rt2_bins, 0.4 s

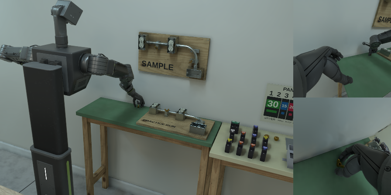R 632 -182 894, 0 0 -100, 45 -89 0, 31, tips 12 18 104, 20 61 105, 5 61 105, -8 34 56, -18 33 50. L 432 219 1068, 7 -71 -70, -99 3 -14, 64, tips 13 -1 104, 18 -78 105, 3 -77 105, -11 -78 102, -23 -79 90. Base. Camera -1105 -1004 1717, 85 37 -36, 41 -91 3

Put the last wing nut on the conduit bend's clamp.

0 128 128 128 128 128 128 176 128 131 128 128 125 128 128 125 128 128 128 128 128 128 128 128 128 128 128 128 128 52 128 128 128 128 128 128 128 128 128 128 128 128 128 128 128 128 128 128
